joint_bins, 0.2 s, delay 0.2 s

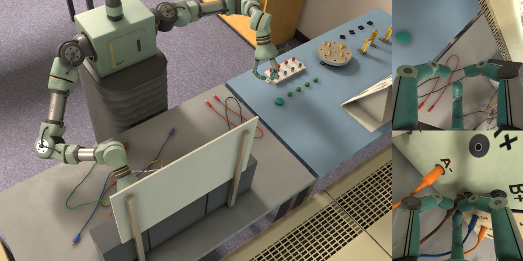R joints 39 40 -43 107 40 -83 135, 642 -272 914, 80 -5 -59, 23 -89 39, 9, tips 0 -16 132, 8 4 130, -12 6 133. L joints 62 81 -42 113 110 -94 -131, 491 448 1089, 55 -9 -83, 82 -12 56, 26, tips 0 21 133, 18 -10 133, -18 -11 133. Torso joints 381. Base. Camera 1301 -537 2317, -49 37 -79, 57 82 3

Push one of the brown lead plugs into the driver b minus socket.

128 128 128 128 128 128 128 0 128 128 128 128 128 129 128 128 127 128 128 128 128 128 128 128 47 128 128 128 128 128 128 128 128 128 128 128 128 128
